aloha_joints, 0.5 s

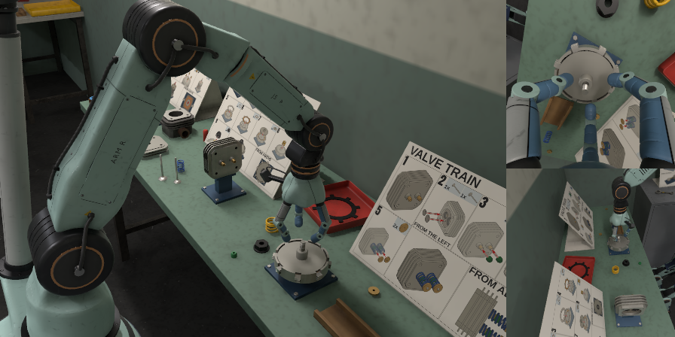R joints 3 16 109 1 47 -2, 433 -21 114, -1 0 -100, 100 -3 -1, 53, tips 0 -35 147, 30 17 147, -29 17 147. Torso joints 251. Base. Camera -111 -691 769, 46 73 -50, 85 -53 1
[0.049, 0.278, 1.901, 0.015, 0.815, -0.027, 0.37, 0.000, -0.035, 0.147, 0.030, 0.017, 0.147, -0.029, 0.017, 0.147, 0.251, 0.000, 0.000, 0.000]

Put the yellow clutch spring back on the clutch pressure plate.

[-0.186, 0.337, 1.780, -0.032, 0.874, 0.074, 0.38, 0.000, -0.035, 0.147, 0.030, 0.018, 0.147, -0.030, 0.017, 0.147, 0.251, 0.000, 0.000, 0.000]
